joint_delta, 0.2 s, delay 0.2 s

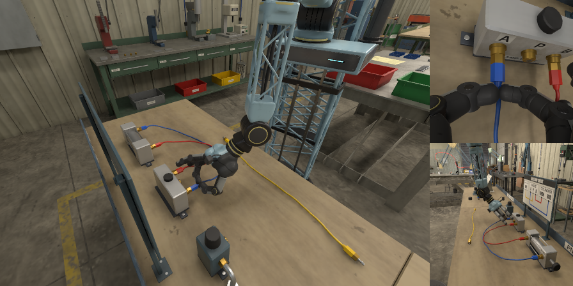R joints -9 63 0 110 56 -36 49, 757 -30 907, 50 -42 -76, -24 -91 35, 0, tips 0 -14 157, 30 95 176, 0 6 161, -30 95 176. Torso joints 739. Base. Camera 1070 328 1439, -60 -53 -60, -66 75 -1

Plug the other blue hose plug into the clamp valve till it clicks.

R499500501501503495503536t500483501i500527483m500524498r500530481 B500500500
